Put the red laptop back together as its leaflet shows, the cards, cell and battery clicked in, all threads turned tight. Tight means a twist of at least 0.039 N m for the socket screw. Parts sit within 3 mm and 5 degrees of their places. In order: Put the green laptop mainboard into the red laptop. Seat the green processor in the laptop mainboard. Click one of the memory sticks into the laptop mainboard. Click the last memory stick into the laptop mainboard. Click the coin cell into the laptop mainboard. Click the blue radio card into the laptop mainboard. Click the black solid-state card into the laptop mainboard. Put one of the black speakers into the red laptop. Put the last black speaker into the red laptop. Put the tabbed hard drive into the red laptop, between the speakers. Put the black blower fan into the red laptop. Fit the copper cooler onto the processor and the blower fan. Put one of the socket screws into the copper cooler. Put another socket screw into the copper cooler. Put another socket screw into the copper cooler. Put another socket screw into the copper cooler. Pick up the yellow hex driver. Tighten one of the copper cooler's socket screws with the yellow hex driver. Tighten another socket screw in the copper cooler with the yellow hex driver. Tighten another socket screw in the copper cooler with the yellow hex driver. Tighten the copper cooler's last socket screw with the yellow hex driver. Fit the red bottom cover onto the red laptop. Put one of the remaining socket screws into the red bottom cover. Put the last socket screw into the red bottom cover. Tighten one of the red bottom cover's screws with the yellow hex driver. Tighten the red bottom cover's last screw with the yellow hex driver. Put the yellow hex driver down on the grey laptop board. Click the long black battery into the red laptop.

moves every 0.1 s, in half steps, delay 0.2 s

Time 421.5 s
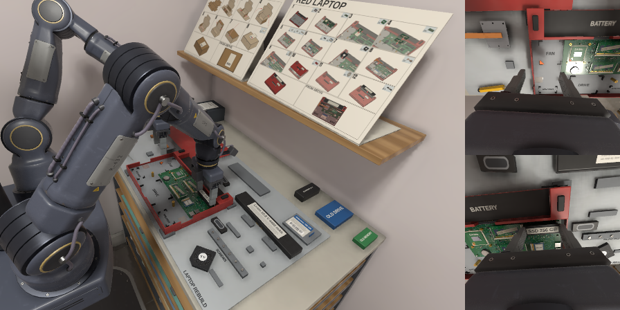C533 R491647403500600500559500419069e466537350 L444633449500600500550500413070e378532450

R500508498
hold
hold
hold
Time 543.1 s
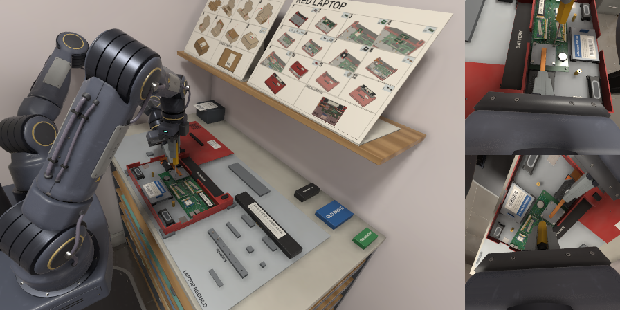C533 R462623426500600500501500600016e459534353 L456646446541570442419500442000e366561482

R500500496500374500500
R502500496500374498500
R502502496500386500500
R500504498500424500500
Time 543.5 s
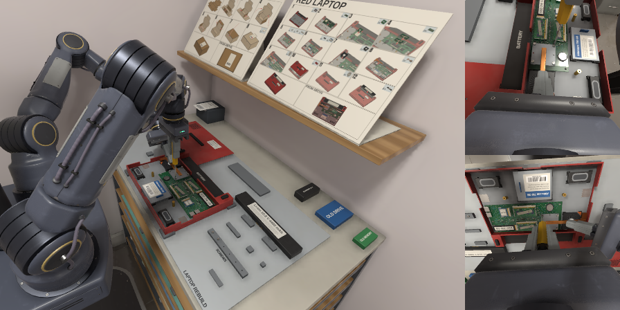C533 R462624425500600500424500564016e466537352 L456646446541570442419500442000e366561482

R500508498500468500500
hold
hold
hold
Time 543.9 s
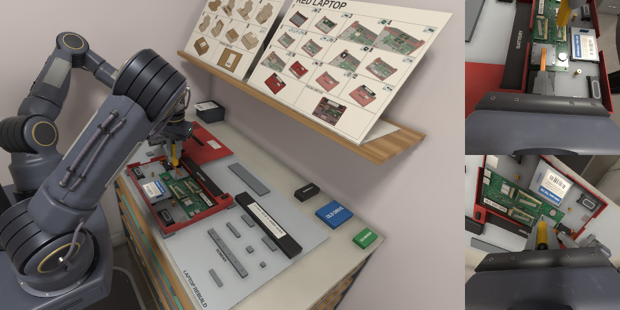C533 R462625425500600500406500535016e468539352 L456646446541570442419500442000e366561482

hold
R500502498500548500500
R500502498500596500500
R498502498500620500500
R498502498500620500500
R498502498500622500500
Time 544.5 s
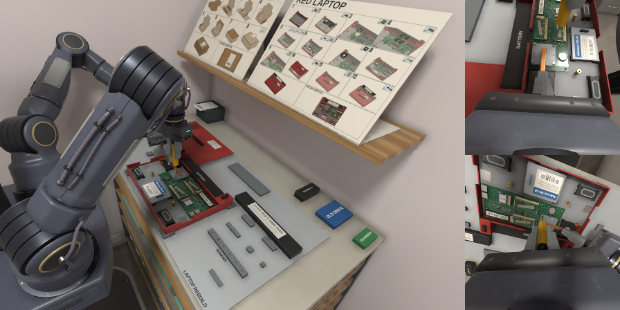C533 R462625425500600500429500571016e465537353 L456646446541570442419500442000e366561482

R500502500500624500500
R500502500500620500500
R500502500500622500500
R500502498500622500500
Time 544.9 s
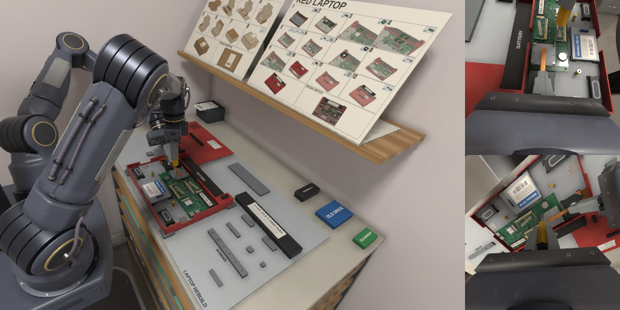C533 R462625426500600500508500600016e459534354 L456646446541570442419500442000e366561482

R502502498500624500500
R502502498500620500500
R502502498500622500500
R502502498500622500500e461490515
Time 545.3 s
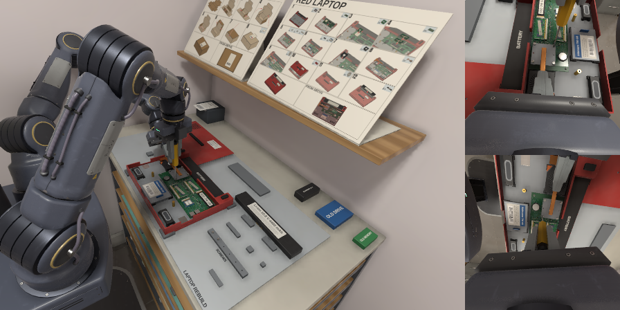C533 R462625426500600500581500559016e453532356 L456646446541570442419500442000e366561482

R502502498500622500500
R502502498500620500500
R502502498500622500500
R502502496500624500500
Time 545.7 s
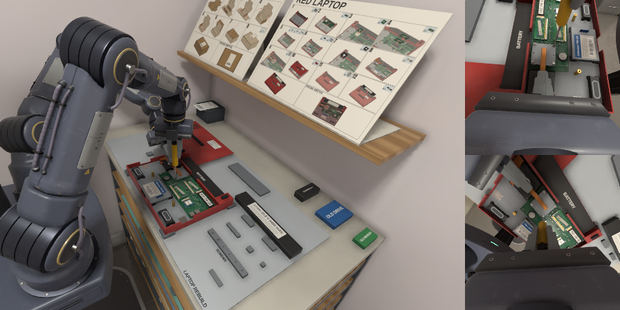C533 R463625426500600500598500478016e446530358 L456646446541570442419500442000e366561482

R502502496500622500500
R500502496500622500500
R500502496500622500500
R500502496500622500500
